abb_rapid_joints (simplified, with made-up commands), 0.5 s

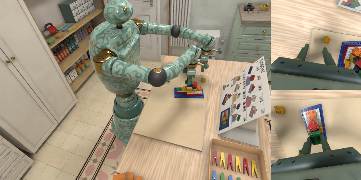R joints 94 12 -90 80 122 -108 91, 511 -18 119, -1 0 -100, 21 -98 0, 30. L joints 82 25 -72 71 112 -118 -101, 586 179 97, 0 0 -100, -6 -100 0, 48. Torso joints 324. Base. Camera 559 -859 834, -34 65 -68, 93 36 -13
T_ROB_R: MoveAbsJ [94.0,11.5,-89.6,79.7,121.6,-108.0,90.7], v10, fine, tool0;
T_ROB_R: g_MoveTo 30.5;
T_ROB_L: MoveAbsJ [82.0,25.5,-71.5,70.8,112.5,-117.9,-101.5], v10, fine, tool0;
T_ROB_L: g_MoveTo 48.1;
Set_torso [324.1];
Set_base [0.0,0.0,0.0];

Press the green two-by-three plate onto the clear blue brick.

T_ROB_R: MoveAbsJ [92.5,11.3,-89.9,78.9,119.8,-107.0,89.6], v20, fine, tool0;
T_ROB_R: g_MoveTo 0.0;
T_ROB_L: MoveAbsJ [82.0,25.3,-71.5,70.3,112.4,-117.9,-101.8], v10, fine, tool0;
Set_base [0.0,-0.1,0.0];
